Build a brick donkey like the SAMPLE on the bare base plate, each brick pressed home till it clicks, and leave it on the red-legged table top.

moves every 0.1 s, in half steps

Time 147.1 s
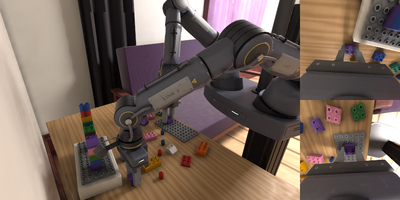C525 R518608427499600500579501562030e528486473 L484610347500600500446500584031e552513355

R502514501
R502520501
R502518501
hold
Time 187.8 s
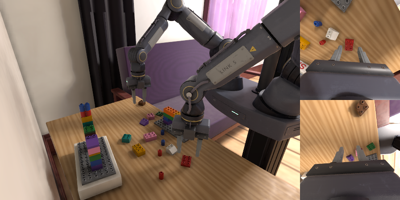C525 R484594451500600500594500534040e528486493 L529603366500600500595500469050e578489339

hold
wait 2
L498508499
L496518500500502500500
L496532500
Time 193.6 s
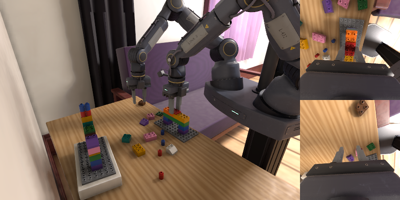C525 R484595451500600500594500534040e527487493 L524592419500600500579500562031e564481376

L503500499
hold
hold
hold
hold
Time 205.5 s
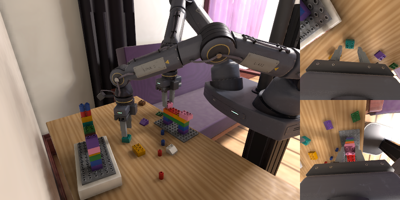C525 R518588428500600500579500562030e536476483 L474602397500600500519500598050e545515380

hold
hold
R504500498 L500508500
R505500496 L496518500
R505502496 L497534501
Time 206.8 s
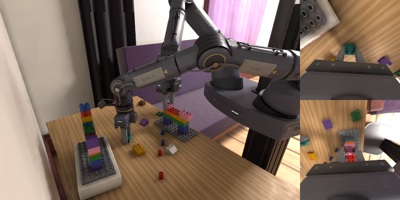C525 R518590427500600500579500562031e535477482 L473611397500600500518500598031e543522381

R502520501
R502518501
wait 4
R502510501500500500510
R503502502
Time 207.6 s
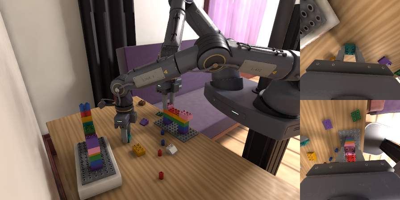C525 R518590427500600500579500562030e535478481 L473611397500600500519500598031e543522382

R503500502
hold
hold
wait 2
R501496498
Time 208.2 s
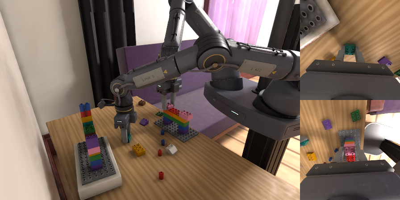C525 R518591428500600500579500562040e535477482 L473611397500600500519500598031e544522381

R501484498
R500470500
R498458508500498500500
R493454517500496500500 L503498499
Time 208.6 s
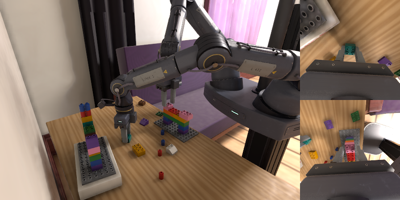C525 R518585428500600500578500562040e537475484 L473611397500600500519500598031e544522381

R480466539500494500500 L503486499
R464486562500490500509 L503472499500502500500
R451506585500484500500 L510452506500506500500
R441520602500480500500 L523436516500514500500
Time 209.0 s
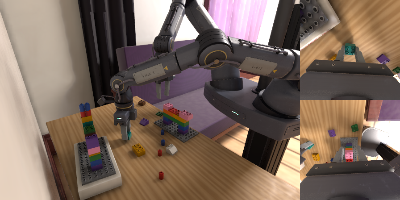C525 R511582440500600500574500568040e540474494 L473606398500600500520500598031e544518381

R437532609500476500500 L547422530500524500500e525422485
R436536611502474501500 L568422542501532498500
R436538611502474501500 L584428551501538498500
R438540607500476500500 L593436559500544500500
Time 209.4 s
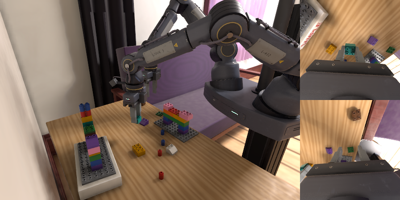C525 R497589462500600500561500580049e538479505 L485591406500600500540500591031e552499378

R445542595500480500500 L597444561500546500500
R453542581501484503500 L598448562501546498500
R469540554501488503500 L596456558501542498500
R482536531 L591466558500536500500
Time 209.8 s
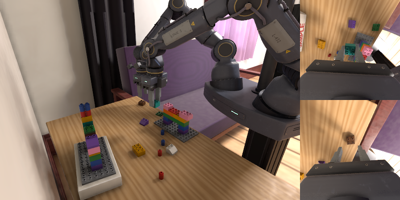C525 R487598479500600500551500586049e534486513 L505580419499600500567500574031e562484378

R493524512 L579482548500528500500
R500514504 L563498539501520498500
R501504498 L540514523501512498500
R501502498 L521526512
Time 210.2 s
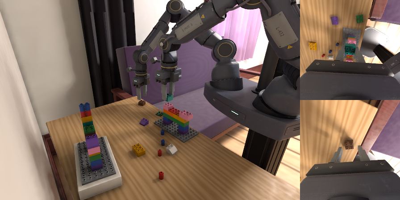C525 R486602481500600500550500587049e532489514 L517579427500600500578500563031e566479380

R501500498500498500500 L508524502500502500500
L503514499
L503504499
hold
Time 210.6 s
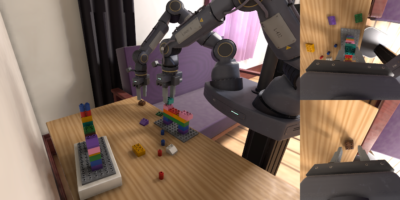C525 R485602481500600500549500587049e532489514 L518583427500600500578500562031e565480381

hold
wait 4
R502506497 L501500498
R500516496 L501502498
R500532496 L501506498500502500500
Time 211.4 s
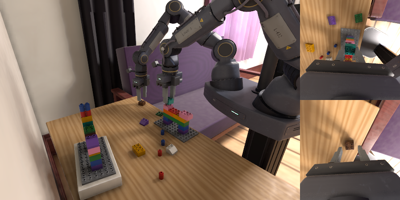C525 R485604481500600500549500587049e531490513 L518583427500600500578500562031e564481381

R499538497 L501508498
R503534499 L501510498
R502518501502500501460 L503510499
R503508499500500500460 L503514499
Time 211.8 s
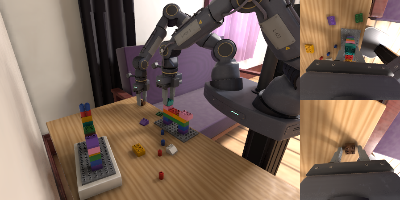C525 R485610481500600500549500587049e528494512 L518584427500600500579500561031e564481381

R501504498500500500460 L503520499
L503520499
L503518499
R501498498500500500466
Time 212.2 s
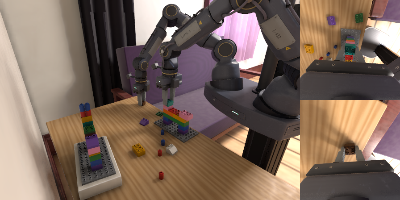C525 R485611481500600500549500587031e528495512 L518585427500600500579500561031e563482381

hold
hold
hold
R502498501
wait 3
L503510499500500500510
L503502499
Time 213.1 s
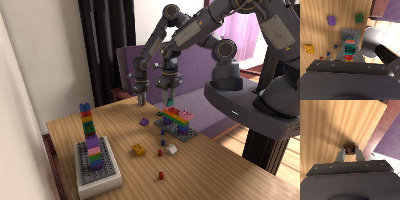C525 R485611481500600500549500587030e528495512 L518585427500600500579500561031e563482381

L503500499
hold
hold
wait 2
R501496498 L503496499
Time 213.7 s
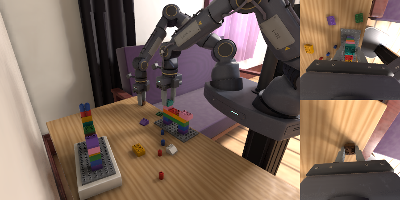C525 R485611481500600500549500587030e528495512 L518585427500600500579500561041e563482381

R501484498 L503484499
R505466496 L501470498
R515446481 L500454493
R524432463500504500500 L493446484
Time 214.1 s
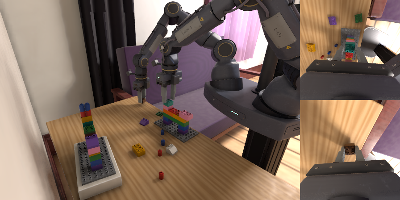C525 R486605479500600500549500587030e531491512 L518580427500600500579500561041e566480380

R537418440500508500500 L482458464500502500500
R549414424500510500500 L469482443500504500500
R556414415500512500500 L456510421500504500500
R557414413500512500500 L445530408500506500500e477536452
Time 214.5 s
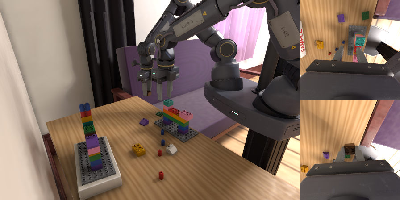C525 R495588465500600500555500583030e539479507 L511575417500600500580500560041e567480374

R558412411500514500500 L439546398500506500500
R557414410501514498500 L438552395500508500500
R558414411499516497500e526472476 L438556395499508502500
R558414411498516499500 L440556400499508502500
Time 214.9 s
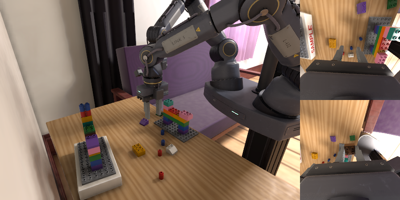C525 R507570447500600500563500577030e546470501 L499586395500600500583500555041e561490364

R558416411500516500500 L445558411499506502500
R557426413500514500500 L457556427500504500500
R552446419500512500500 L472548449
R548472429498510499500 L483538469499502502500
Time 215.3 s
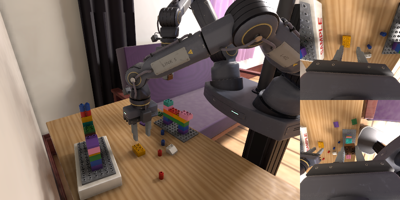C525 R518555429499600500571500570030e550466495 L489597379501600501585499553041e555502359

R540504440498508499500 L494526487
R532536454500508500500 L499516497
R522572469500508500500 L501506503
R514596480500508500500
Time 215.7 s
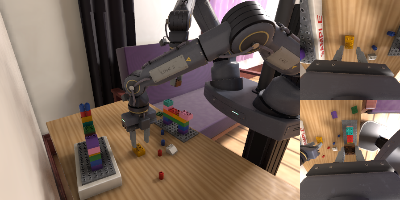C525 R525562419500600500575500566030e546468486 L488602378500600500585500552041e554505359

R508602491498508499500
R505600496498506499500
R502580501500504500500
R502556501
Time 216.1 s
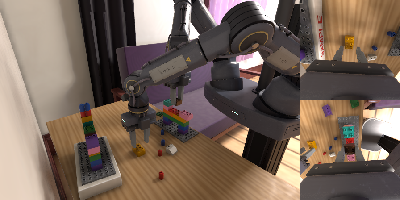C525 R525582418501600500578499562030e538474478 L488602378500600500585500552041e554505359

R502532501499502502500
R502514501
R502504501
hold
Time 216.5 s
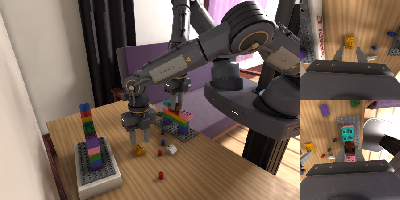C525 R526586418500600500579500562030e537476476 L488602378500600500585500552041e554504359

hold
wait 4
R503500499 L498508499
R503502499 L497518498
R503506499 L498534499
